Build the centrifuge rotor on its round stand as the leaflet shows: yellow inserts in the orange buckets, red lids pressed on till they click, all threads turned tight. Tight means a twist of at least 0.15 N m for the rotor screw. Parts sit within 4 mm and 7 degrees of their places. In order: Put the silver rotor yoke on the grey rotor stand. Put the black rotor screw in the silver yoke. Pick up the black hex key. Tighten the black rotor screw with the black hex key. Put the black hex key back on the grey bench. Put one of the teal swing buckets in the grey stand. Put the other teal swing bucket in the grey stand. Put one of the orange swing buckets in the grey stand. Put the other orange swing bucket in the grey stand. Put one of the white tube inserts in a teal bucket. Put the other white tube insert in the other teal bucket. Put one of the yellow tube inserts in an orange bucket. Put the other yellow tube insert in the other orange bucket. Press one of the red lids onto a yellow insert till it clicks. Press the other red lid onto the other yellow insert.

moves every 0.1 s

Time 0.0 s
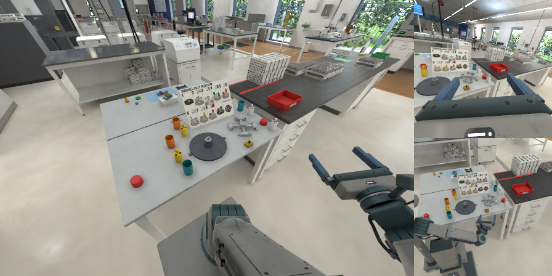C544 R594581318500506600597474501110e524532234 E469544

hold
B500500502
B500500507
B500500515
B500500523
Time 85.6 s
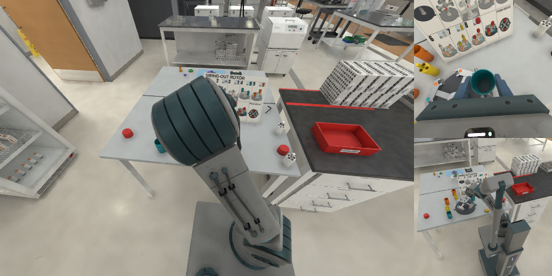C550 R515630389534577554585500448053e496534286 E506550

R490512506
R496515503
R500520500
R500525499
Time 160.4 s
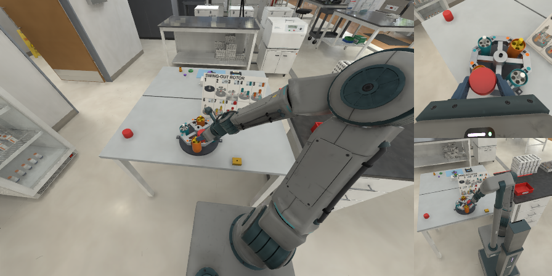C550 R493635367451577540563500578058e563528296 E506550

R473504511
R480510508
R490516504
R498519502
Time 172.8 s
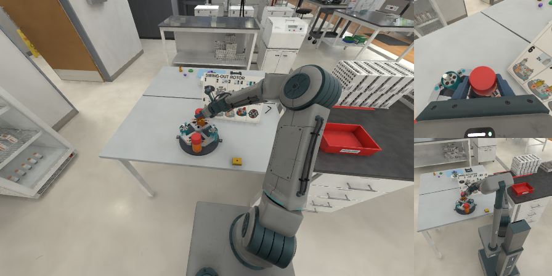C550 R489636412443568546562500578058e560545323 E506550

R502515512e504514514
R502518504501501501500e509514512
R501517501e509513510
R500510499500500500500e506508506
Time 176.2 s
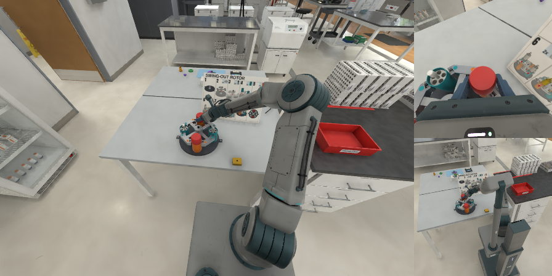C550 R489646414442567547563500578058e564554330 E506550

hold
hold
hold
R500499499500500500510
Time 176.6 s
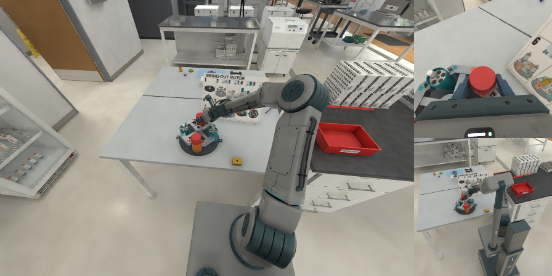C550 R489646414443567547563500578058e564554330 E506550

R500499499500500500505
hold
R501500500
hold
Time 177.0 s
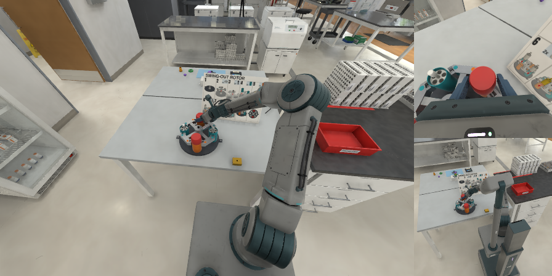C550 R489646414442567547563500578063e564554330 E506550

hold
hold
hold
hold
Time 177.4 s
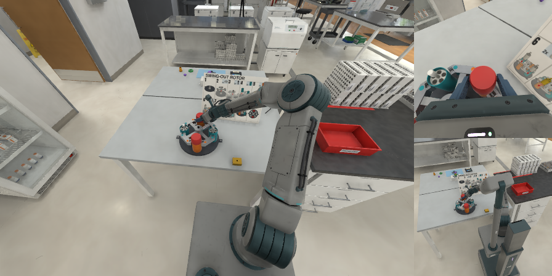C550 R489646414443567547563500578063e564554330 E506550

hold
R500500501
hold
hold
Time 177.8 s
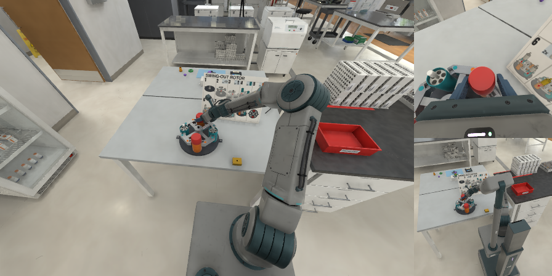C550 R489646414442567547563500578063e564554330 E506550

hold
hold
hold
hold
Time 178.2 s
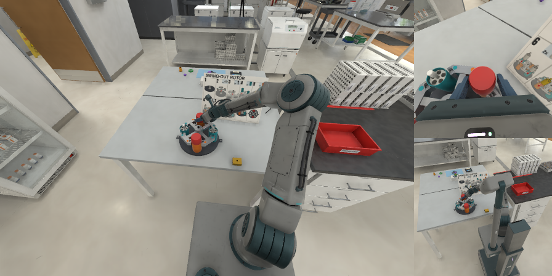C550 R489646414443567547563500578063e564554331 E506550

R500493499
R501485499
R503474497
R505466496
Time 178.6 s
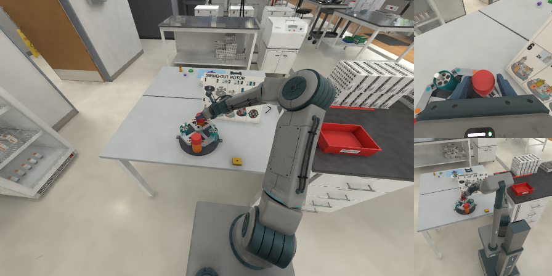C550 R490638413443567547563500578063e562549327 E506550

R506462494
R506464494500500500540
R506472495500500500540
R505481497500500500540
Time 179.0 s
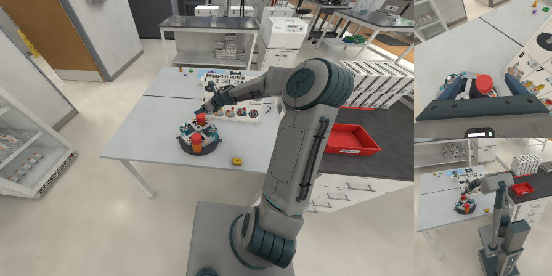C550 R493625411443567547563500578108e557539317 E506550

R503491499500500500511
R501497500
hold
hold
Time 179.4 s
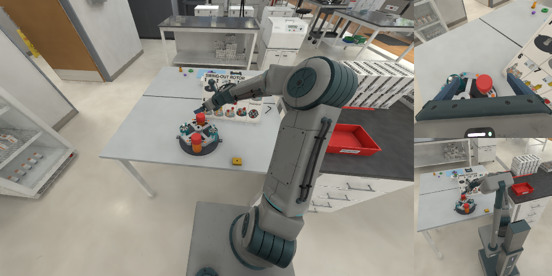C550 R493624411443567547563499578110e556538315 E506550

hold
hold
hold
hold
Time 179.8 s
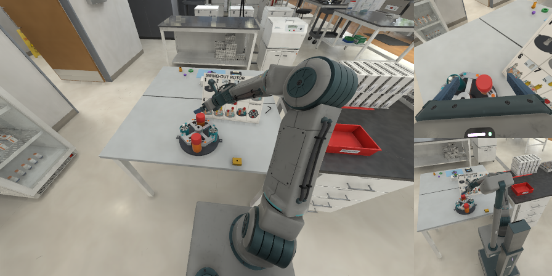C550 R493624411443567547563499578110e556538315 E506550

hold
hold
hold
hold
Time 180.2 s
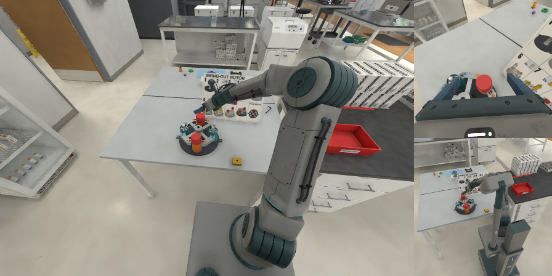C550 R493624411443567547563499578110e556538315 E506550

hold
hold
hold
hold
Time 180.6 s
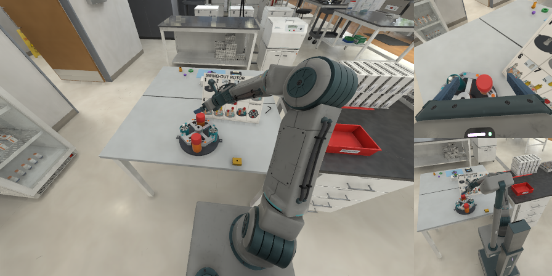C550 R493624411443567547563499578110e556538315 E506550

hold
hold
hold
hold
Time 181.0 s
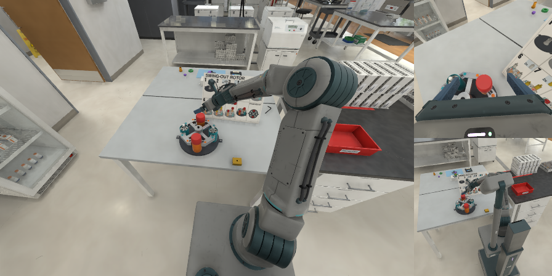C550 R493624411443567547563499578110e556538315 E506550

done
